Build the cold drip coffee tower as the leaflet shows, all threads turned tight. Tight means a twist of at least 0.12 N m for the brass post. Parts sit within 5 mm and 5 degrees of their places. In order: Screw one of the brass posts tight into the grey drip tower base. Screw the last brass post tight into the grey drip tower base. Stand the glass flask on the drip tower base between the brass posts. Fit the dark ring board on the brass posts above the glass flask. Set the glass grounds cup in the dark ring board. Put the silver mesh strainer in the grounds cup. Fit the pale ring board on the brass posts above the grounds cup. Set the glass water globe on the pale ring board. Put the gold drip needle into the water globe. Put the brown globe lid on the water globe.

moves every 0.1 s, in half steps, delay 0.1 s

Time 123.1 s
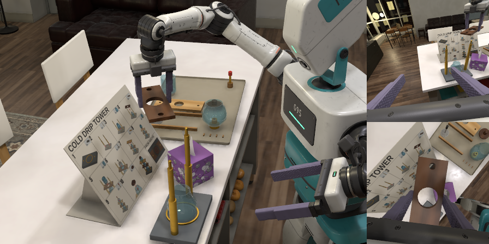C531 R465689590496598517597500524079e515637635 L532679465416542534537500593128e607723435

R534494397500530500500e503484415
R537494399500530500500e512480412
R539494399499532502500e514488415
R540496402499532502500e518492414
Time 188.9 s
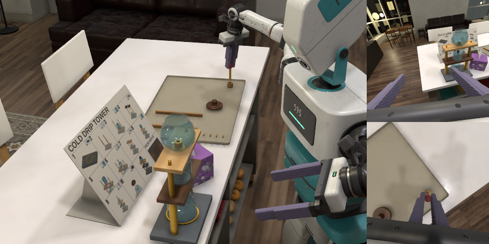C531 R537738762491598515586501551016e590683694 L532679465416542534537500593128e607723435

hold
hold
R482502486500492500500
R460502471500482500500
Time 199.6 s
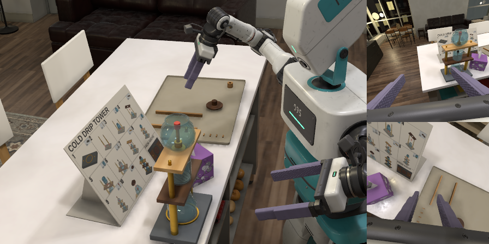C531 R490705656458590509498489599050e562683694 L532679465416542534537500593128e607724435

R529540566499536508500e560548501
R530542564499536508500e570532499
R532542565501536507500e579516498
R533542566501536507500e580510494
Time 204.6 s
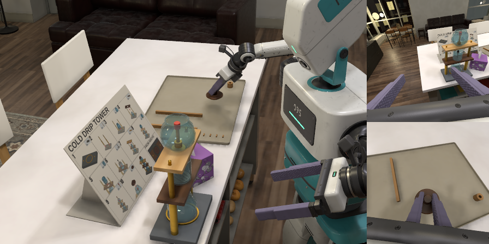C531 R515746717453580537562500579022e621681682 L532679465416542534537500593128e607723435

hold
R486484486500494500500
R471466471500486500500
R457452456500478500500e483492510
R449442446500472500500e475492513
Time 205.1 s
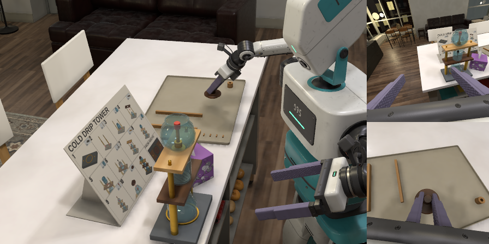C531 R512742714451580535558500582022e620680683 L532679465416542534537500593128e607723435

R443434438500468500500e469490517
R444430431500466500500e466492519
R445430428500466500500e461494521
R450432427499468502500e455500520
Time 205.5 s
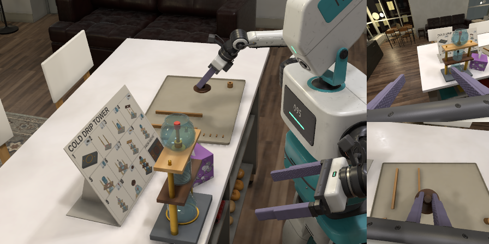C531 R502730703445580524540500592022e613678686 L532679465416542534537500593128e607723435

R454432423499468502500
R460432419500468500500
R465432416500468500500
R468434415497468501500
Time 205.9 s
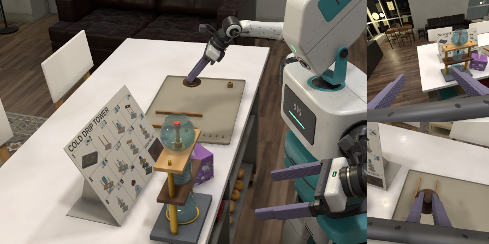C531 R490713683441580509513499599022e602677691 L532679465416542534537500593128e607724435

R473436413497468501500
R478436411500468500500e425506514
R484436409500468500500
R486436408500468500500
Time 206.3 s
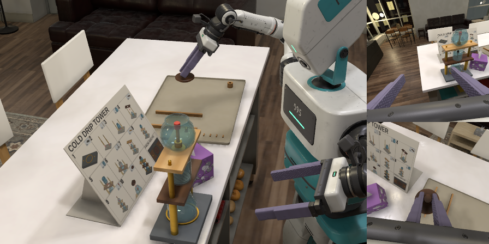C531 R485698664440580493489500599022e587677695 L532679465416542534537500593128e607724435

R491438406500466500500
R496440405498466499500
R498440404498468499500
R501442403499468502500
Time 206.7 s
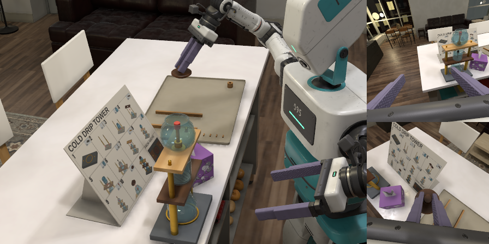C531 R483684643444580478464500593022e566677694 L532679465416542534537500593128e607724435

R506444403499466502500
R508444402500466500500
R509448400500466500500e401476446
R510452398498464499500e417468444
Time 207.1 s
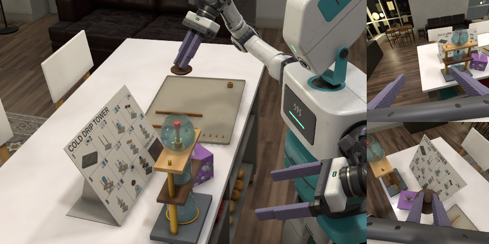C531 R484672622451580465441500581022e541676686 L532679465416542534537500593128e607723435

R510454396498464499500e433462447
R509460394500466500500e439460443
R507468393499466502500e449464444
R504474391497466501500e456464443
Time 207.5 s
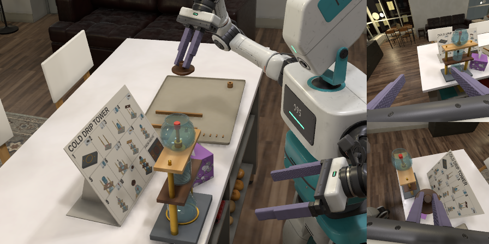C531 R486662599463581454422500563022e525667673 L532679465416542534537500593128e607723435

R499480393497470501500e458470439
R495488392497472501500e455476430
R491496390497474501500e457484426
R489504391500476500500e460488423
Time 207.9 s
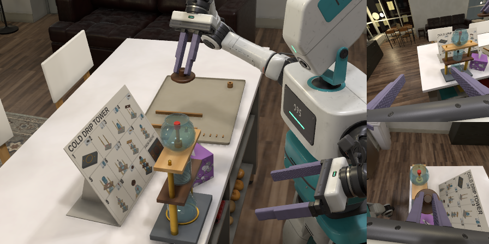C531 R487657575475580446409501542022e515660659 L532679465416542534537500593128e607723435

R486508393500478500500
R487514395497482501500
R488522413497486501500
R492532436497490501500
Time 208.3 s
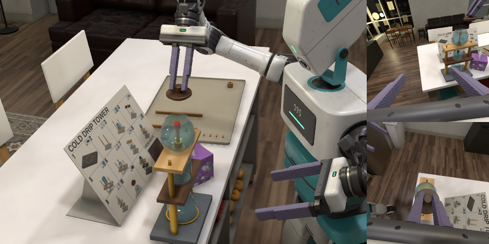C531 R484659551485580442403501526022e507658641 L532679465416542534537500593128e607723435

R494538463497494501500
R498538484
R499522497500500500500
hold
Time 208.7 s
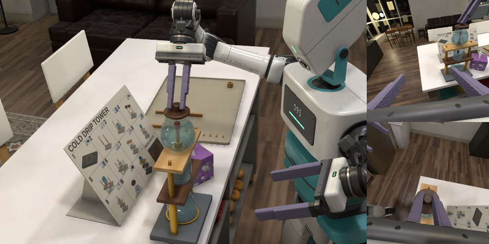C531 R483667541488580441402501521022e504662636 L532679465416542534537500593128e607723435

R500500500
R500500500
R500502500
R500506500
R498514499501500503500
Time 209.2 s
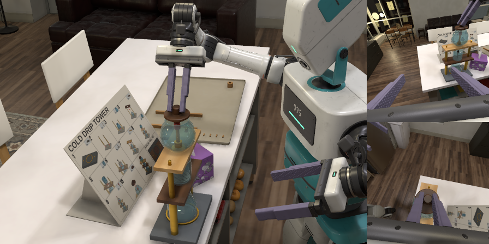C531 R483668541488580441402501521022e504662636 L532679465416542534537500593128e607724435

R498516499
R500514500
R500508500
R500504500
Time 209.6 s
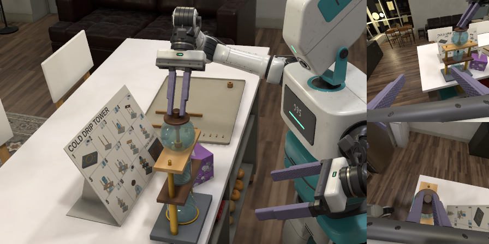C531 R482671541487580441402499521022e504664637 L532679465416542534537500593128e607724435

hold
hold
R500502500500500500516
hold
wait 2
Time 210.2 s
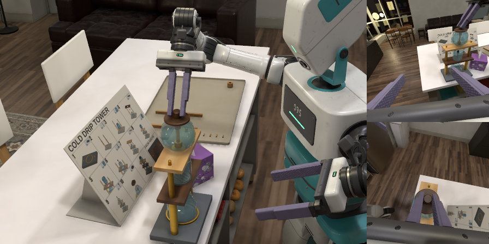C531 R483671541487580441402500521022e504664638 L532679465416542534537500593128e607724435

hold
hold
hold
R501488509
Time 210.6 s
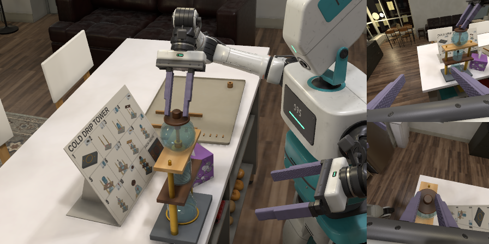C531 R483671541487580441402500521038e504664638 L532679465416542534537500593128e607724435

R505470524500500500522
R516448541500500500500
R525436556
R541444558
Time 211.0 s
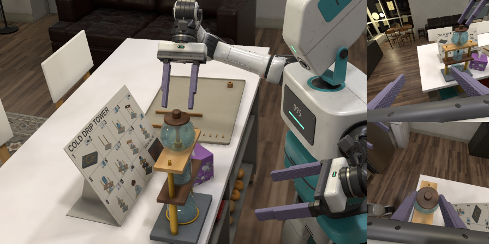C531 R484665546487580441402500521060e505662640 L532679465416542534537500593128e607724435

R558462554
R557476545
R545484534
R525492519
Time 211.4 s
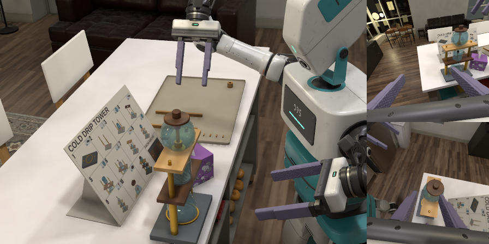C531 R495656558487580441402499521060e509658647 L532679465416542534537500593128e607724435

R510498506
hold
hold
hold
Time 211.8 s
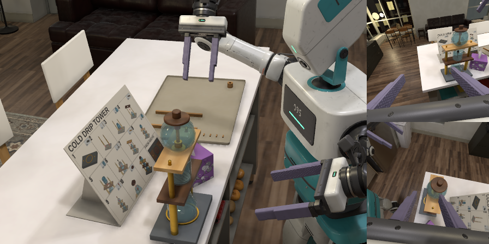C531 R498655560487580441402500521060e510657649 L532679465416542534537500593128e607724435

hold
hold
hold
hold
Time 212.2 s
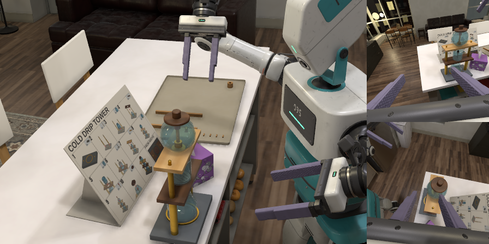C531 R498655560487580441402500521060e510657649 L532679465416542534537500593128e607724435

hold
hold
hold
hold
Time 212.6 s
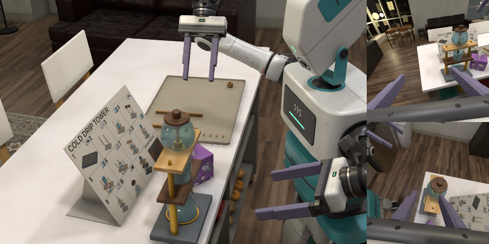C531 R498655560487580441402500521060e510657649 L532679465416542534537500593128e607724435

done
